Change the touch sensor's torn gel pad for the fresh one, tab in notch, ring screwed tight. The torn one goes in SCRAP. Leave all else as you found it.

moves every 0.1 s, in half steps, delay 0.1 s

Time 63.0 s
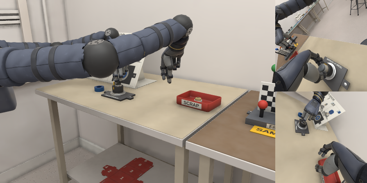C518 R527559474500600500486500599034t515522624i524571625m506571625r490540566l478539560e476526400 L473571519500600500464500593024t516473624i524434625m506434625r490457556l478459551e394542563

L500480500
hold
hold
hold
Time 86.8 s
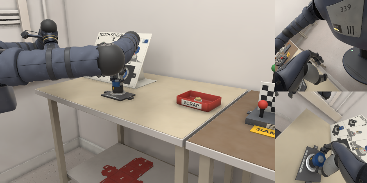C518 R474573519500600499457501590041t515518624i524575625m506573625r490542556l478541551e478529420 L405559503500600499465501594039t515480625i524426626m506426625r490460566l479461560e359543587

R498500499502584501500m500487496r500501499
R498500499500580500500
R497500501500578500500e492450499
R497500501501578498500t505527493i498486497e490446515
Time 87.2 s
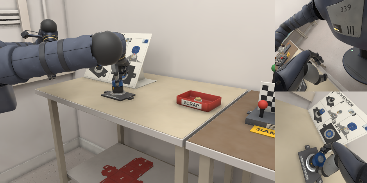C518 R474573518499600500517500599041t514518624i524575625m506573625r490543556l478541551e477518415 L405559503500600500465501594039t515480625i524426626m506426625r490460566l479461560e359543587

R497500501499578497500
R497502501498582499500
R497502503498590499500t504526493i499487497m500488496e490468558
R497500503498598499500
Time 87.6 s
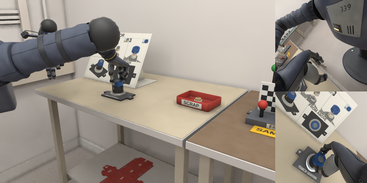C518 R474573518499600500577501563042t514518624i524575625m506573625r490543556l478541551e475510423 L405559503500600500465500594039t515480625i524426626m506426625r490460566l479461560e359543587

R497500503498602499500t505527493
R499500504498602499500t505528493e475482596
R499500504498602499500
R499500504498596499500
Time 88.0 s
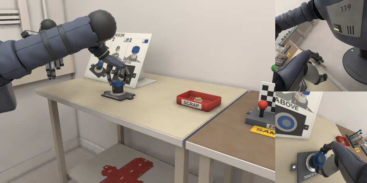C518 R474573518499600501600501501041t514518624i524574625m506573625r490543556l478541551e470507441 L405559503500600500465500594039t515480625i524426626m506426625r490460566l479461560e359543587

R498500506498576499500
R499500504498556499500t504519497i499491499m500492498e480504550
R499500504498534499500t502504500i500498500m500498500
R500500504498516499500t501499500i500501500m500501500
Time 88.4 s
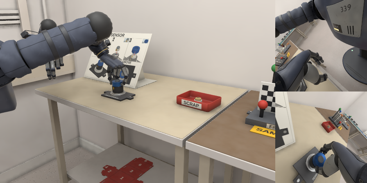C518 R474573518500600500591500459043t513517624i524575625m506575625r490543556l478541551e467508452 L405559503500600500465500594039t515480625i524426626m506426625r490460566l479461560e359543587

R500500504500500500500t501498500i500502500m500502500
R499500502500486500500t501497500i500503500m500503500
R499500502500468500500t501496500i500503500m500503500
R499500502499448502500
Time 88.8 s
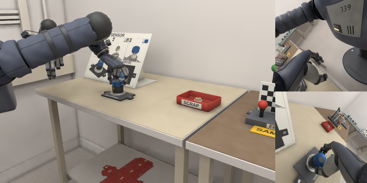C518 R474573519500600500595500468050t514514624i524579625m506578626r490543556l478541551e468508450 L405559503500600499465501594039t515480625i524426626m506426625r490460566l479461560e359543587

R500498500500424500500i500500499e520488437
R501498498500404500500t501500500i500499500r500499502l501498502
R499500497500398500500t501501500r500498506l501498506
R499500497502398501500t501502500i500500501r500499505e524516406
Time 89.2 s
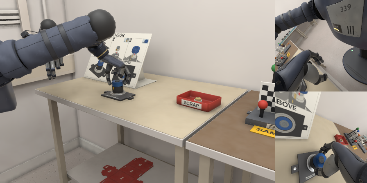C518 R474573519500600499594500533052t514512624i524579625m506579626r490541559l479540554e473508434 L405559503500600499465501594039t515480625i524426626m506426625r490460566l479461560e359543587

R501500498502398501500
R501500498502400501500r500500502l500500502e513524423
R500502500502408501500r500500502l500500502e505514442
R502500501502416501500r500500502
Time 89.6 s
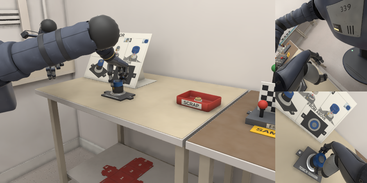C518 R473573518500600499540500591050t515514624i524579626m506579626r490541563l479539558e475512418 L405559503500600500465501594039t515480625i524426626m506426625r490460566l479461560e359543587

R502498501502422501500r500500502l500500502
R502500501501424503500r500500502
R502500501499424502500e512562503
R500500500500418500500r500499501e513590522
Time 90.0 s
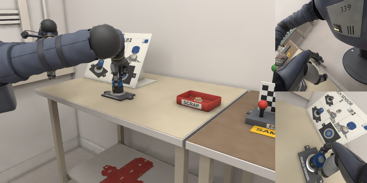C518 R474573519500600499491501600050t515514624i524579626m506579626r490541565l478539560e477521416 L405559503500600500465501594039t515480625i524426626m506426625r490460566l479461560e359543587

R500502500500410500500r500499501
R503504499500404500500
R500500500502398501500
R497500501500396500500
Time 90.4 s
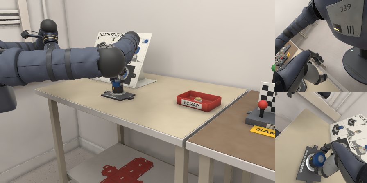C518 R474573518500600500428500569050t515514624i524579626m506579626r490540566l478539560e478533428 L405559503500600500465501594039t515480625i524426626m506426625r490460566l479461560e359543587

R499500502500398500500t500502500i500497500m500498500e481496602
R499500502500412500500t500505500i500494500m500495500
R500498500498432499500t500505500i500494500m500495500e476484572 Le500498500
R500500500499460497500t499500500i500499500m500495500
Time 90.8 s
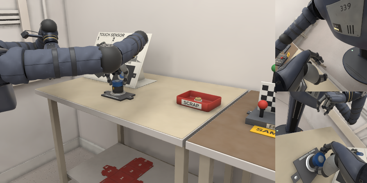C518 R473573519499600500401498512045t516516624i524575626m506576626r490540566l478539560e473532447 L405559503500600500465501594039t515480625i524426626m506426625r490460566l479461560e359542587

R500500500499484497500t500502500i499497499m500498499
Rt500514498i499491498m500494498r500500498l501500498
Rt501525495i499486497m500490497r500500497
Rt501530493i498484497m500487496r500500497l501500497
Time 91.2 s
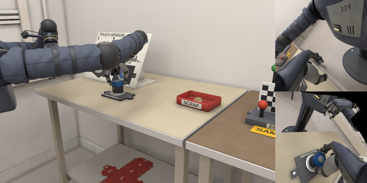C518 R473573519499600500400499505043t516517624i524574625m506574625r490540564l479539558e472532449 L405559503500600500465501594039t515480625i524426626m506426625r490460566l479461560e359542587

R500498500500504500500r500500497
R500498500500510500500t501529492i498483496m500486495r500500497l501500497
R500500500500524500500r500500497
R500500500500542500500r500500497l500500498
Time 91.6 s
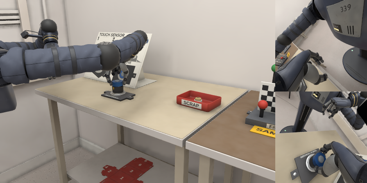C518 R473574519499600500402500518042t515517624i524574625m507574625r490540560l479539555e473532446 L405559503500600499465501594039t515480625i524426626m506426625r490460566l479461560e359542587

R502500501500566500500r500501497l500500498e521502431
R502500501501588498500
R501498498501598498500t503529493m499486496r500501498l500501498e518488400
R501500498500600500500
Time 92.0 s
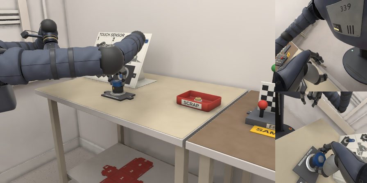C518 R474574519500600499433501574042t515517624i524574625m506574625r490541557l479540552e478531429 L405559503500600499465501594039t515480625i524426626m506426625r490460566l479461560e359542587

R500500500500596500500t503528493i498485497m499487496r499501499
R500498500502590501500e498452444
R500500500502584501500t503527494i498486497m500488497r500501499l500501499
R500500500500580500500t503526494r500502499
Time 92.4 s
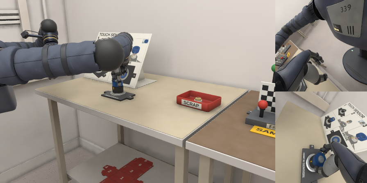C518 R474574518500600500493500600042t515517624i524574626m506574625r490542556l478541551e478523416 L405559503500600499465501594039t515480625i524426626m506426625r490460566l479461560e359542587

R500500500500578500500l500501499
R498500499500578500500t503525494e489446511
R497500501498580499500
R497500501498582499500
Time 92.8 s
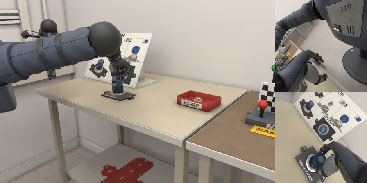C518 R474574518500600500543500590042t515517624i524574625m506574625r490543556l478542551e476513417 L405559503500600500465501594039t515480625i524426626m506426625r490460566l479461560e359542587

R497500501498590499500e490472558
R499500502497598501500t505526494
R499500502498602499500e482478590
R499500502498602499500
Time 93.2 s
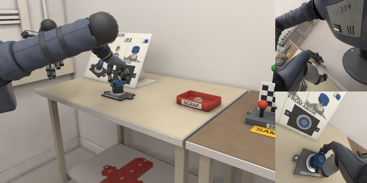C518 R474574518499600500591500541042t515517624i524574625m506574625r490543556l478542551e473508431 L405559503500600500465500594039t515480625i524426626m506426625r490460566l479461560e359542587

R499500504498602499500e474492595
R499500504497598501500
R499500504497580501500e474504572
R499500504497558501500t503519497i499490499m500492498
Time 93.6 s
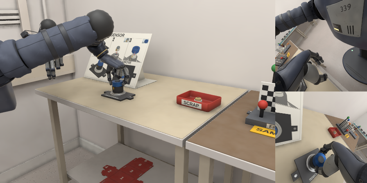C518 R474574518500600500596500473042t514517624i524573625m506574625r490543556l478542551e468507449 L405559503500600500465500594039t515480625i524426626m506426625r490460566l479461560e359542587

R499500504498538499500t501505500i500497500m500497500
R499500504499520502500t501499500i500501500m500501500
R497500503499502502500t502498500i500503500m500502500
R497500501499488502500t502497500i500503500m500503500
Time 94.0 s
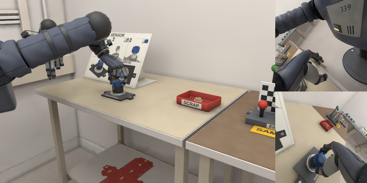C518 R474574519500600500590500457046t514515624i524575626m506577626r490543556l478542551e466508452 L405559503500600500465501594039t515480625i524426626m506426625r490460566l479461560e359542587

R498500499499470502500t500496500i500504500m500503500
R498500499500450500500
R501498498500424500500t500499500r500499501l500500501e519488441
R501498498500406500500t500501500r500498504l500499504
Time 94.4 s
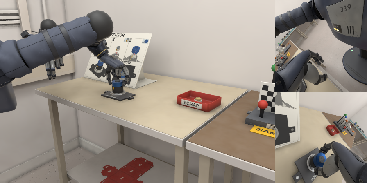C518 R474573519500600500600500503053t514512624i524579626m506579626r490542557l478542551e469507444 L405559503500600499465501594039t515480625i524426626m506426625r490460566l479461560e359542587

R499500497500400500500t500502500r500499503l500499503
R498500499500398500500r500499506l501498505e523512408
R500500500499396502500i499500500l500500503
R500500500501400503500t500501500l500500503e514524420
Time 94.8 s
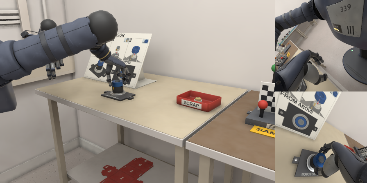C518 R473574519500600499569501572051t515513625i524579626m506579626r490541563l478540557e474509426 L405559503500600499465501594039t515480625i524426626m506426625r490460566l479461560e359542587

R501500498502410501500r500500502e507514438
R503500499502420501500r500500502l501500501
R502498501502424501500l501500501
R502500501502426501500r500500501
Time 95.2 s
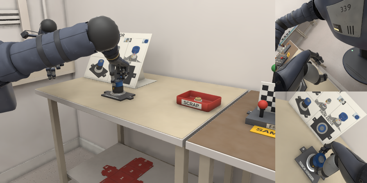C518 R473573519500600499522501597051t515514625i523579626m506579626r490541565l478540558e476514416 L405559503500600499465501594039t515480625i524426626m506426625r490460566l479461560e359542587

R502500501502426501500r500499501l500499501e512562496
R500500500499422502500e513588516
R500502500499414502500e510598536
R500502500500406500500
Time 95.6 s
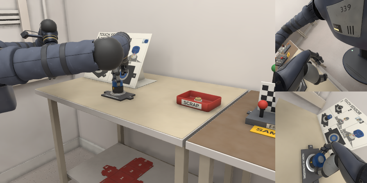C518 R474573519500600499464500593051t515514625i523579626m506579626r490540566l478539559e478530419 L405559503500600500465501594039t515480625i524426626m506426625r490460566l479461560e359542587

R500502500500400500500l501500501
R500500500500396500500
R499500502500396500500e481496598
R499500502500406500500t500505500i500495500m500494500
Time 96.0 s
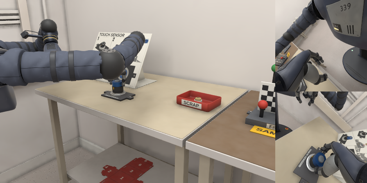C518 R474574518499600500409499542051t515514625i523579626m506580626r490540566l479539560e476535437 L405559503500600500465501594039t515480625i524426626m506426625r490460566l479461560e359542587

R500498500501426498500
R500498500499452497500t500501500i500494500m500494500e482486551
R500498500499478497500t500503499i500497499m500498499
Rt501515497i500492498m500493497r500501498l500500498
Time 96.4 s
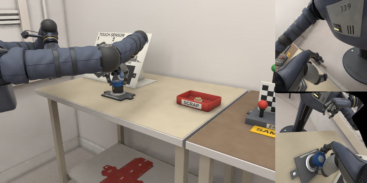C518 R473573519499600501400499505045t515515625i524575626m506574626r490540566l479539560e472533449 L405559503501600500465501594039t515480625i524426626m506426625r490460566l479461560e359542587

R501500498498500499500t502526494i499487497m500489496r500500497
Rt502529493i499485497m500487496r500500497l501500497
R501498498r500500497
R501498498500502500500t503529493i498484497m500486496r500500497l501500497
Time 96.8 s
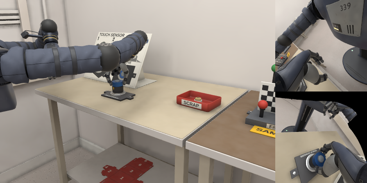C518 R474574519499600500400499505041t514518624i524575625m506573625r490540562l479539557e472533449 L405559503500600499465501594039t515480625i524426626m506426625r490460566l479461560e359542587

R501498498500508500500r500500497
R501498498500520500500r500500497l500500498
R501500498500536500500t504528493r500501497l500500498
R501500498500556500500e520500437
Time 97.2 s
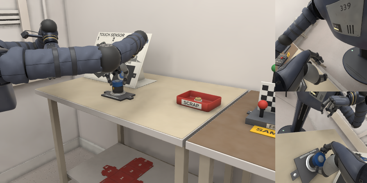C518 R474574519500600500403500525041t514518624i524575626m506573625r491540558l479539553e474534445 L405559503500600499465501594039t515480625i524426626m506426625r490460566l479461560e359542587

R501500498501580498500t504526494i498485497m499487496r500501498l500501498
R501500498500596500500
R501500498500602500500t504525494i499486497m500488496r499501499
R499500497500600500500l500501499e507480415
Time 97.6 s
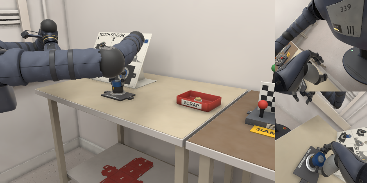C518 R474574519500600499436501576041t515518624i524575626m506573625r490541557l479540552e478533426 L405559503500600499465501594039t515480625i524426626m506426625r490460566l479461560e359542587

R498500499502592501500r499501499e502460430
R498500499502586501500
R496500499500582500500e495454468
R496500500500580500500
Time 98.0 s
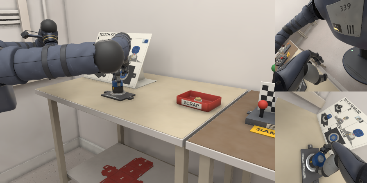C518 R474574518500600499496501600041t514518624i524574625m506573625r490542556l478541551e478524415 L405559503500600499465501594039t515480625i524426626m506426625r490460566l479461560e359542587

R496500500500578500500e492448503
R496500500500578500500
R495500502500578500500
R495500502498586499500
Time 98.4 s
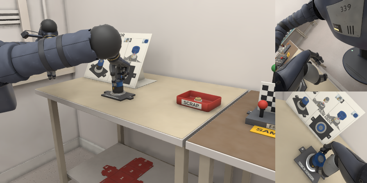C518 R474574518499600500552501585041t514518624i524574625m506573625r490542556l478541551e477516418 L405559503500600500465501594039t515480625i524426626m506426625r490460566l479461560e359542587

R497500503498596499500e489470573
R497500503499600497500
R496500505499602497500
R498500506498602499500t506526494r500501500e475488598
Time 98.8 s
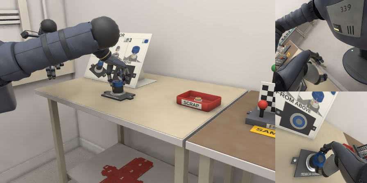C518 R474574518500600500596500528041t513517624i524574625m506573625r490542556l478541551e474512434 L405559503500600500465500594039t515480625i524426626m506426625r490460566l479461560e359542587

R498500506498600499500
R498500506498586499500e474500578
R498500506500566500500t506523495i498489497m500490497e473486558
R498500506500542500500t503509499i499495499m500496499
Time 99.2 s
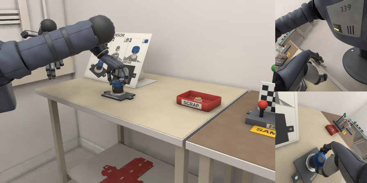C518 R474574518499600500593501462042t513518624i524574625m506573625r490543556l478541551e468510450 L405559503500600500465500594039t515480625i524426626m506426625r490460566l479461560e359542587

R500498506498524499500t500499500i501500500m500501500
R500498504500506500500t500498500i501501500m500501500
R500500504500492500500t501497500i500503500m500502500
R499500502500474500500t501496500i500504500m500503500e504490484
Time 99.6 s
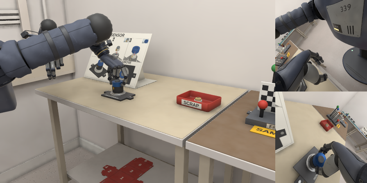C518 R474574518500600500591500459047t513515624i525577625m506576625r490543556l478541551e467510452 L405559503500600500465501594039t515480625i524426626m506426625r490460566l479461560e359542587

R497500501500456500500
R500498500500432500500m500502500
R500498500502412501500e523492425
R501500498502400501500r500499501l500499501
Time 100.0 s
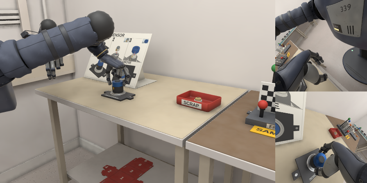C518 R474574519499600500599501516053t513512624i525580625m506579625r490543556l478541551e471507441 L405559503500600499465501594039t515480625i524426626m506426625r490460566l479461560e359542587

R501500498500398500500t501501500i499500500r500500503l501498503
R500500500502398501500t501502500r500499504l501499505e520516409
R500500500502398501500t501502500r500497504l500499504
R501500498502404501500r500497504e508518435
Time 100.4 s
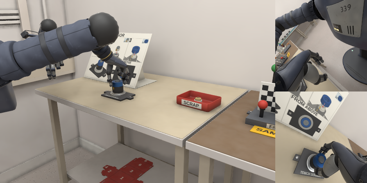C518 R474573519500600499567501574051t514513624i524580625m506579625r490541561l478539556e475511423 L405559503500600499465501594039t515480625i524426626m506426625r490460566l479461560e359542587

R501502498502414501500t501501500r500499503l500500502
R500500500502420501500r500500502
R500500500502424501500r500500502l501500502
R502498501502424501500r500500502
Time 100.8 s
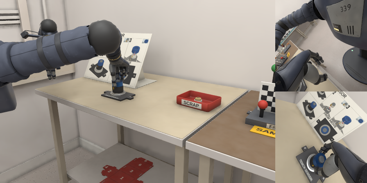C518 R473574519500600500511500599051t515514624i524580625m506579625r490539564l478539558e477516415 L405559503500600499465501594039t515480625i524426626m506426625r490460566l479461560e359542587

R502500501500420500500l501500502e511572515
R502502501500414500500r500501501l500500501e510588534
R500504500499406502500
R500500500499400502500
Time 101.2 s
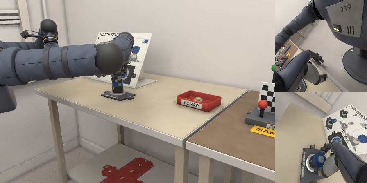C518 R474574518500600500449500586051t515514624i524580625m506579625r490540566l478539560e478531422 L405559503500600500465501594039t515480625i524426626m506426625r490460566l479461560e359542587

R500500500500398500500
R500500500500398500500e483504599
R499500502500404500500t500505500i500495500m500495500e477486598 Le500500500
R499500502501424498500
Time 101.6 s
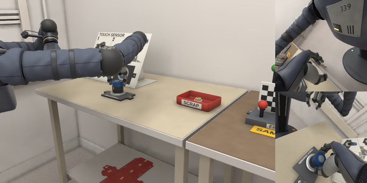C518 R474574519499600500404499528048t515515624i524578625m506578625r490540566l478539560e475533442 L405559503500600500465501594039t515480625i524426626m506426625r490460566l479461560e359542587

R500498500499448497500t500505500i500495500m500495500
R501498498499474497500t499500500i500499500m500499500
Rt500509499i500495500m500496499r500500499l501500499
Rt501521496i499490498m500491497r500500497l501500497
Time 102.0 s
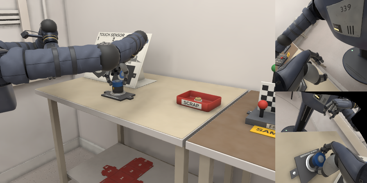C518 R474574519499600501400499505045t515516624i524577626m506575626r490540566l479539559e472532449 L405559503500600500465501594039t515480625i524426626m506426625r490460566l479461560e359542587

R501500498498500499500t502529492i499485497m500486495
Rt502528493r500500497l501500497
Rt502529493i498484497m500485496r500500497
R498498499500502500500l500500498
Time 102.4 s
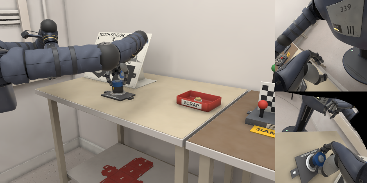C518 R474574519499600500400499505042t515518624i524576625m506574625r490540562l479539556e472532449 L405559503500600499465501594039t515480625i524426626m506426625r490460566l479461560e359542587

R500498500500508500500r500500497l500500498
R500500500500518500500
R500500500500534500500t503528493i498485497r500501497l500501498e512498459
R500500500500556500500
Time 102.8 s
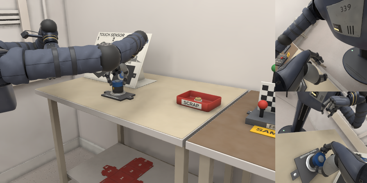C518 R474574519500600500402500519042t515518624i524575626m506574625r490540559l479540553e474532445 L405559503500600499465501594039t515480625i524426626m506426625r490460566l479461560e359542587

R501500498500578500500
R501500498500594500500t503527493i498486497m500487496r500501499l500501499e520494400
R501500498500600500500
R498500499500598500500
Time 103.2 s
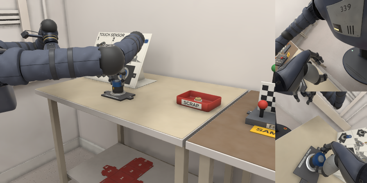C518 R474574519500600499434500576042t515518624i524575625m506574625r490541557l478541552e478531426 L405559503500600499465501594039t515480625i524426626m506426625r490460566l479461560e359542587

R498500499501592498500r499501499l500501499e500460434
R498500499501586498500
R498500499500582500500e493446474
R497500501500580500500
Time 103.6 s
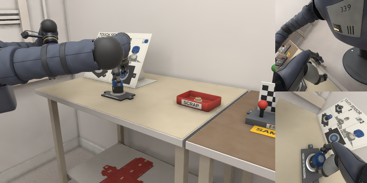C518 R474574518499600500502500600042t514518624i524575625m506574625r490542556l478542551e477522415 L405559503500600499465501594039t515480625i524426626m506426625r490460566l479461560e359542587

R497500501500578500500t505528493r500501500e491448507
R497500501500578500500
R497500501498578499500e491460535
R497500501498584499500
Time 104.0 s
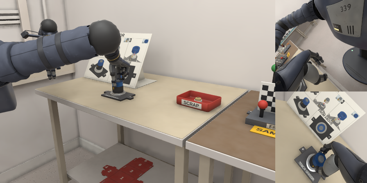C518 R474574518499600500551500586042t514518624i524575625m506574625r490543556l478542551e476512418 L405559503500600500465501594039t515480625i524426626m506426625r490460566l479461560e359542587

R497500503498594499500
R497500503496600499500e483474588
R499500504496602499500
R499500504497602497500e472484599
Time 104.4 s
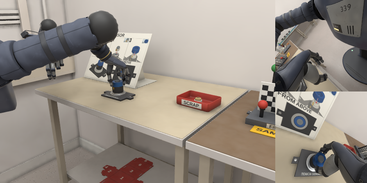C518 R474574518499600501595501530042t514518624i524575625m506574625r490543556l478542551e472507434 L405559503500600500465500594039t515480625i524426626m506426625r490460566l479461560e359542587

R499500504498602499500t506528493
R499500504498588499500
R499500504498566499500t506525494i498487498m500488497
R500500504498544499500t502512498i499494499m500495499
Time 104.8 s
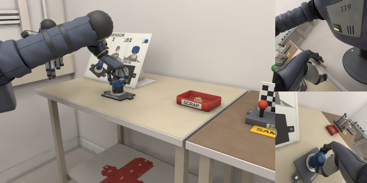C518 R474574518500600501594501467042t515518624i524575625m506574625r490543556l478542551e468508450 L405559503500600500465500594039t515480625i524426626m506426625r490460566l479461560e359542587

R500500504498526499500t499500500i500501500m500501500
R500500504497508501500t500498500i500502500m500502500
R499500504497494501500t501497500i500503500m500502500
R499500502500476500500t501496500i500503500m500503500e503490486
